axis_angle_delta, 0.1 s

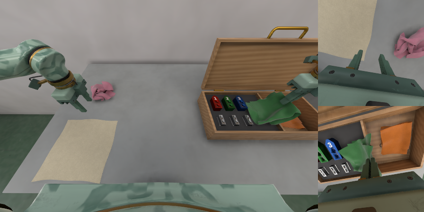R 428 -519 152, -1 0 -100, 2 -100 0, 3. L 433 319 122, 0 0 -100, 100 -1 0, 48. Base. Head 0 54. Camera 159 0 492, 58 0 -81, 0 -100 0

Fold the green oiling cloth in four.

right position: 0.1 -2.3 -1.5; rotation: -0.69 -0.69 -0.22 0.3; gripper: 0.6
left position: 0.0 0.0 0.0
head: -0.1 0.0
